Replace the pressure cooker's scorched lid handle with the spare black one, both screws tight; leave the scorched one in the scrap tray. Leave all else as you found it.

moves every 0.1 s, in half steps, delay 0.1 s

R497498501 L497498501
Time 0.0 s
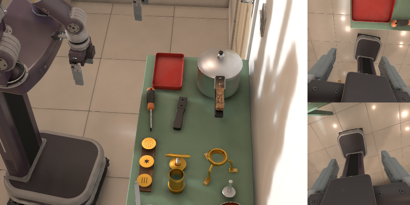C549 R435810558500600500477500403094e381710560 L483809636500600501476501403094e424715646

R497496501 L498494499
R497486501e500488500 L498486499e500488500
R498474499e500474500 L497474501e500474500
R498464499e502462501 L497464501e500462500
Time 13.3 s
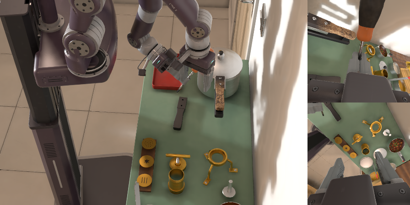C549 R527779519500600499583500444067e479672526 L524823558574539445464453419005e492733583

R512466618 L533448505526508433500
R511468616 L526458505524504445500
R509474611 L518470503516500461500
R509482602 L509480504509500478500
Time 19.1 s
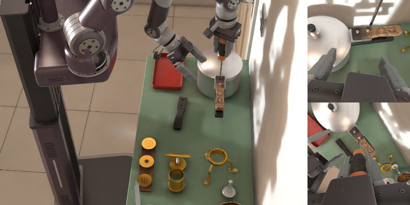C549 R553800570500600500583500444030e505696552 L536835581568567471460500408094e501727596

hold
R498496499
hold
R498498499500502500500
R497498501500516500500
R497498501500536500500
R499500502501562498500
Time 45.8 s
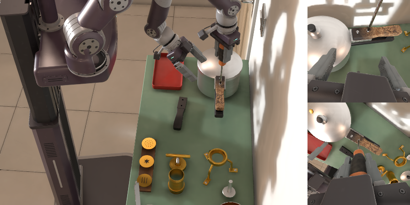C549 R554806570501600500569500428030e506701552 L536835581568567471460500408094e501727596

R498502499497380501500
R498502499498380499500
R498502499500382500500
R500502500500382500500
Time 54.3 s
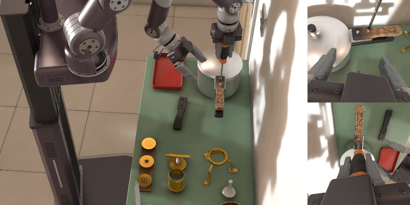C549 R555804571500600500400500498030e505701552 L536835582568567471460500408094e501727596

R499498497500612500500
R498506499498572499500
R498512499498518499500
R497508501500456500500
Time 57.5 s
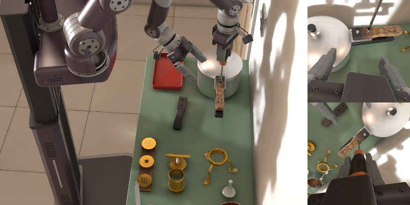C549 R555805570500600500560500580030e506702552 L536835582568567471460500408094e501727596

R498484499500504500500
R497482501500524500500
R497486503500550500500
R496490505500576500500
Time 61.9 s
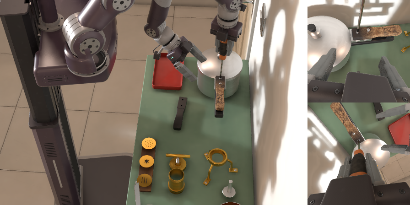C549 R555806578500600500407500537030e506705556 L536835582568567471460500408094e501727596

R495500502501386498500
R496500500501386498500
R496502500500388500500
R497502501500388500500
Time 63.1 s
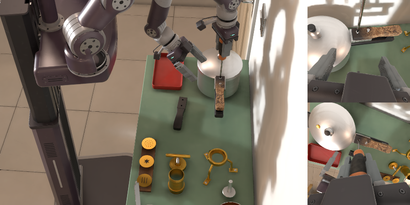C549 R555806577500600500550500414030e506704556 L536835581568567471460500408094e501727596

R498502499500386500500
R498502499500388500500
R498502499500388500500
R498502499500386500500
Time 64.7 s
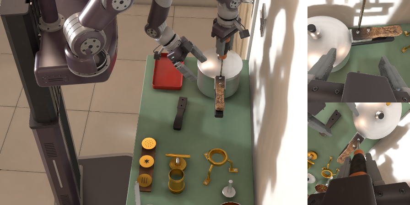C549 R555805577500600500577500563030e506703556 L536835582568567471460500408094e501727596

R496496500500618500500
R496498500500620500500
R495498502500618500500
R495498502501618498500
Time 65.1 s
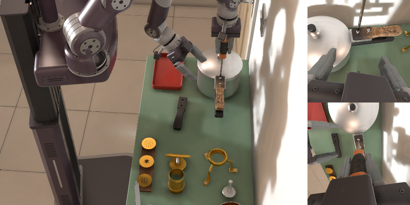C549 R555805577500600500598500482030e505703556 L536835582568567471460500408094e501727596

R497498503501618498500
R497498503500620500500
R497498501500618500500
R499498502500616500500
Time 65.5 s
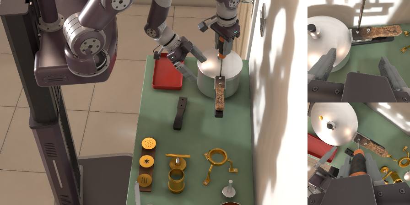C549 R554805578500600500550500413030e505703556 L536835582568567471460500408094e501727596

R499498502500620500500
R499498502500618500500
R499498502501616498500
R499496502501618498500
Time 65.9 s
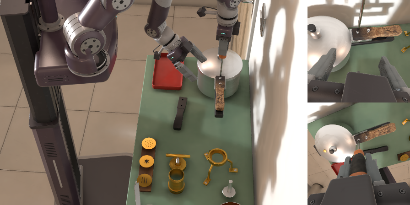C549 R555805578500600500467500406030e505704556 L536835582568567471460500408094e501727596

R499496502501620498500
R500498500500618500500
R500498500500618500500
R501498498501620498500
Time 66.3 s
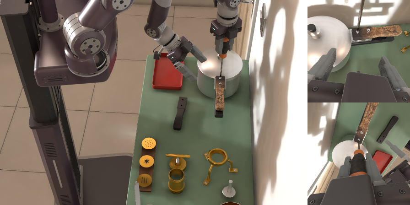C549 R555805578500600500406500465030e506704556 L536835582568567471460500408094e501727596

R499498497501618498500
R499498497500618500500
R498498499500612500500
R498504499500570500500
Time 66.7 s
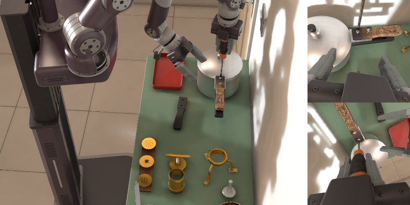C549 R556805578500600500413500549030e506704556 L536835582568567471460500408094e501727596

R496512500500518500500
R497510501500456500500
R497502503500408500500
R497500503501384498500
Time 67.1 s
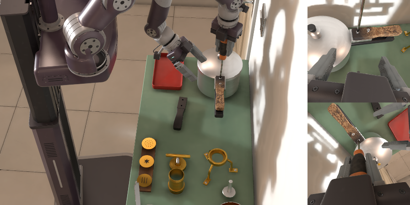C549 R556806578499600500412499547030e506705556 L536835582568567471460500408094e501727596

R496500500501382498500
R496500500500382500500
R497500501500382500500
R497500501500382500500
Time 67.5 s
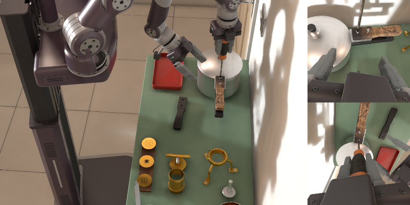C549 R555806578500600500407500463030e506705556 L536835582568567471460500408094e501727596

R496500500500382500500
R496500498500382500500
R496500498500380500500
R496500498500382500500
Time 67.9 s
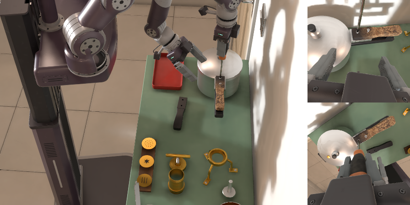C549 R555806578500600500469500405030e506704557 L536835582568567471460500408094e501727596

R496500498500384500500
R496500498500382500500
R498500499500382500500
R498502499500382500500
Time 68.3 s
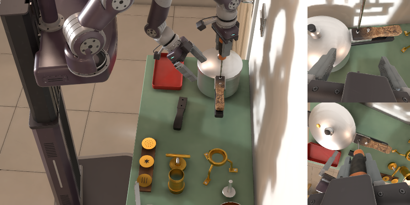C549 R554806577500600500552500415030e506704556 L536835581568567471460500408094e501727596

R499502497500382500500
R499502497500382500500
R498502499500382500500
R498502499500380500500
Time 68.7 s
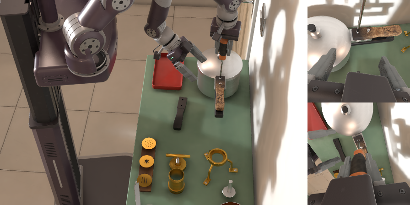C549 R555806577500600500599500484030e506704556 L536835582568567471460500408094e501727596

R498502499500382500500
R500502500500380500500
R500502500500390500500
R498502499500428500500
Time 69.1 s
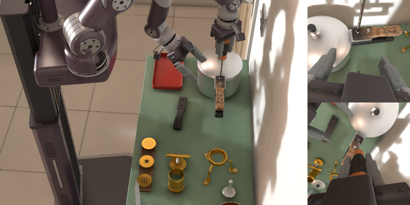C549 R555806577500600500575500566030e506704556 L536835582568567471460500408094e501727596

hold
hold
R498502499498500499500
hold
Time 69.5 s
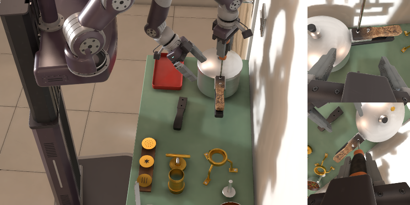C549 R555806577500600500560500580030e506704556 L536835582568567471460500408094e501727596

hold
R498494499
R496486498500510500500
R496486498500550500500
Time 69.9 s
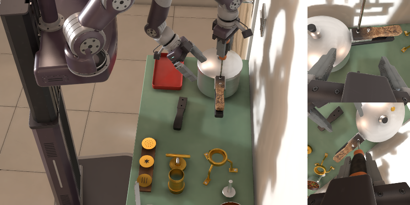C549 R555806577500600500561500580030e506704556 L536835582568567471460500408094e501727596

R496492500500592500500
R496496500500614500500
R496496500500616500500
R495498502500620500500
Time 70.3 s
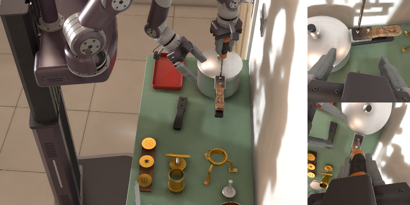C549 R555804577500600500597500526030e506703556 L536835582568567471460500408094e501727596

R495498502500620500500
R495498502500616500500
R497498503500618500500
R497498503500618500500
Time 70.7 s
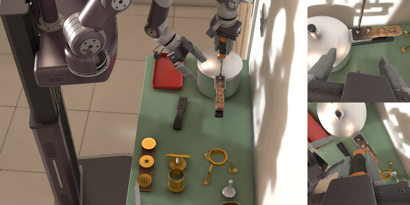C549 R554804577500600500582500443030e505703556 L536835582568567471460500408094e501727596

R499498502500618500500
R499498502500618500500
R499498502500618500500
R497498501500620500500
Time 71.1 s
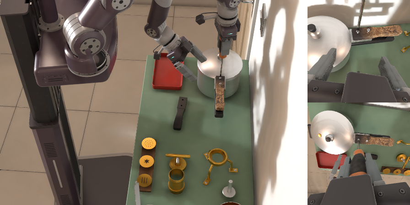C549 R555804578500600500509500400030e505703556 L536835582568567471460500408094e501727596

R497498501501618498500
R499498502501618498500
R499498502500616500500
R500498500500618500500
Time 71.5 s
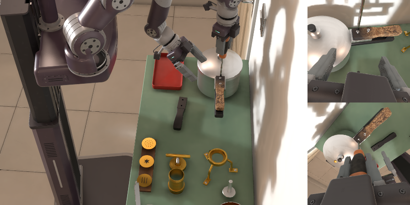C549 R555805578500600500430500429030e505703556 L536835582568567471460500408094e501727596

R501496498500618500500
R501496498500618500500
R500498500500618500500
R498498499499620497500
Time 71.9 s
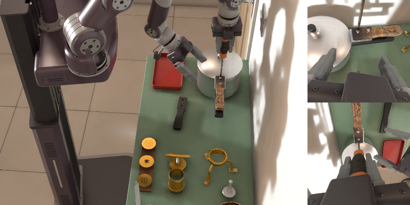C549 R556804578499600500400499508030e506704556 L536835582568567471460500408094e501727596

R498498499499610497500
R498504499500570500500
R498512499500518500500
R497510501500456500500
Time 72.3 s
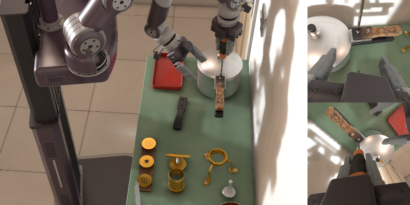C549 R556805578500600500424500565030e506704556 L536835582568567471460500408094e501727596

R497504501500408500500
R496500500500386500500
R496500500501380498500
R496500500500380500500
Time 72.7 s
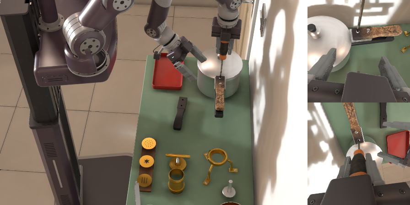C549 R555806578500600500400500506030e506705556 L536835582568567471460500408094e501727596

R497500501500380500500
R496500500500382500500
R496500500500382500500
R496500498500382500500
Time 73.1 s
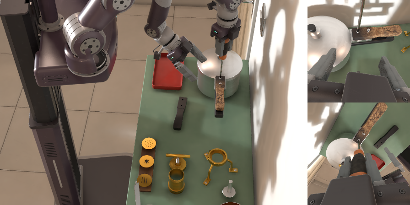C549 R555806578500600500432500427030e506705556 L536835582568567471460500408094e501727596

R496500498500382500500
R496500498500382500500
R496500498500380500500
R498500499500384500500
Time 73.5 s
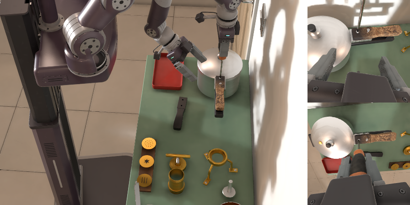C549 R555806578500600500512500401030e506704556 L536835582568567471460500408094e501727596

R498500499500384500500
R498502499500380500500
R498502499500382500500
R498502499500382500500
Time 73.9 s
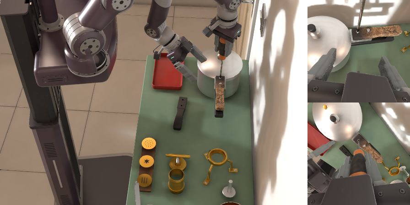C549 R555806577500600500583500444030e506704556 L536835581568567471460500408094e501727596

R499502497500380500500
R499502497500382500500
R498502499500382500500
R500502500500382500500
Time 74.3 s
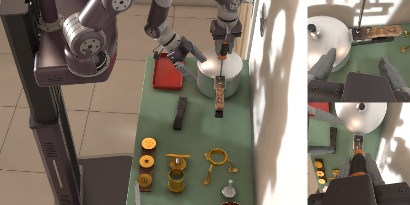C549 R555806577500600500596500528030e506704556 L536835582568567471460500408094e501727596

R500502500500390500500
R498502499500430500500
hold
hold
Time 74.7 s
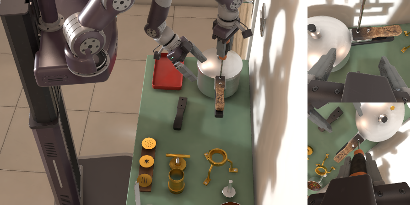C549 R555806577500600500561500580030e506705556 L536835582568567471460500408094e501727596

R498502499500500500500
Re506494502
hold
hold
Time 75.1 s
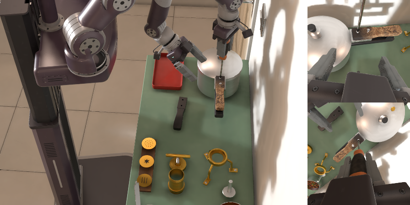C549 R555806577500600500560500580030e507704556 L536835582568567471460500408094e501727596

R497494501
R496486500500510500500
R496486498500550500500
R496492498500592500500
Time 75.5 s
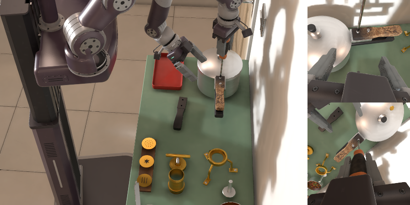C549 R555805577500600500565500576030e506703556 L536835582568567471460500408094e501727596

R494496499500612500500
R495498502498618499500
R495498502498620499500
R495498502500620500500
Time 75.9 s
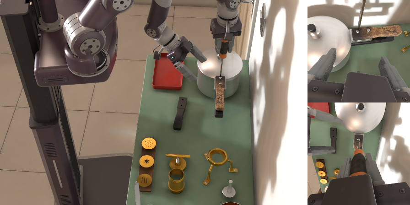C549 R555804577500600500600500505030e506703556 L536835582568567471460500408094e501727596

R495498502501620498500
R497498501500618500500
R497498501500616500500
R497498501500618500500
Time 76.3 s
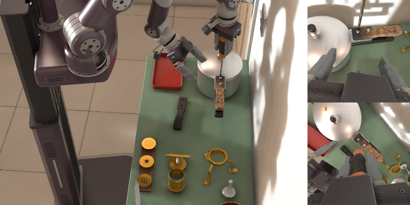C549 R555804577500600500568500426030e505702556 L536835582568567471460500408094e501727596

R498498504501618498500
R498498504501620498500
R499496502500618500500
R499496502500618500500
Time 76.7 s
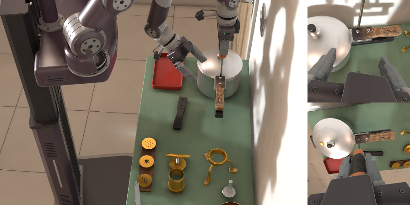C549 R555804578500600500487500401030e505703556 L536835582568567471460500408094e501727596

R499498502501618498500
R499500502501620498500
R500498500500618500500
R501498498500618500500
